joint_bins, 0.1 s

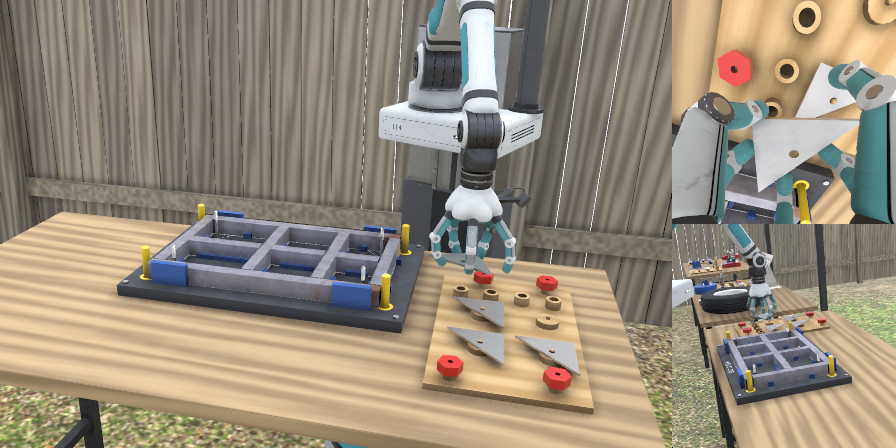R joints -37 35 113 0 32 47, 444 296 81, 0 0 -100, 98 -18 0, 74, tips 0 -37 147, 70 -23 147, 26 36 146, -31 43 146, -35 -12 147. Torso joints 796. Base. Camera 1562 786 597, -76 -55 -35, -59 80 2

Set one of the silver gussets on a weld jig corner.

137 124 134 127 127 110 95 128 128 128 128 128 128 128 128 128 128 128 128 128 128 128 128 128 128 128
